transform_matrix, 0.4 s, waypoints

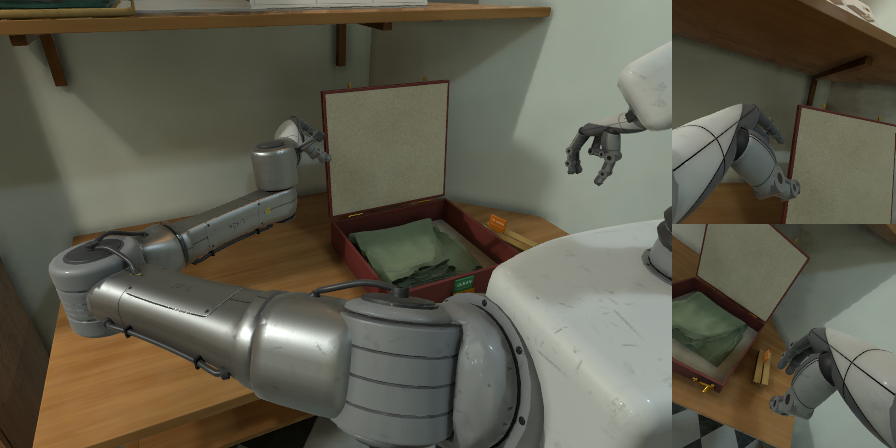R 517 -391 293, 0 0 -100, 100 5 0, 43, tips 14 21 134, 25 80 135, 7 80 135, -11 43 71. L 766 130 315, 48 -72 -50, -86 -26 -45, 40, tips 12 -12 134, 16 -89 136, 7 -47 80, -11 -43 71. Base. Camera -123 355 659, 82 -25 -52, -28 -96 1
right matrix: -0.051 0.999 0.000 0.517 0.999 0.051 -0.001 -0.391 -0.001 -0.001 -1.000 0.293; gripper: 0.043; thumb: 0.014 0.021 0.134; index: 0.025 0.080 0.135; middle: 0.007 0.080 0.135; ring: -0.011 0.043 0.071
left matrix: -0.196 -0.856 0.478 0.766 -0.641 -0.257 -0.723 0.130 0.742 -0.448 -0.499 0.315; gripper: 0.040; thumb: 0.012 -0.012 0.134; index: 0.016 -0.089 0.136; middle: 0.007 -0.047 0.080; ring: -0.011 -0.043 0.071
base: 0.000 0.000 0.000

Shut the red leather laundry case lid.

right matrix: -0.051 0.999 -0.001 0.517 0.999 0.051 -0.001 -0.391 -0.001 -0.001 -1.000 0.293; index: 0.025 0.081 0.135
left matrix: -0.054 -0.864 0.501 0.799 -0.450 -0.427 -0.785 0.140 0.892 -0.268 -0.365 0.326; thumb: 0.012 -0.012 0.133; index: 0.016 -0.087 0.135; middle: 0.007 -0.047 0.081; ring: -0.011 -0.043 0.072
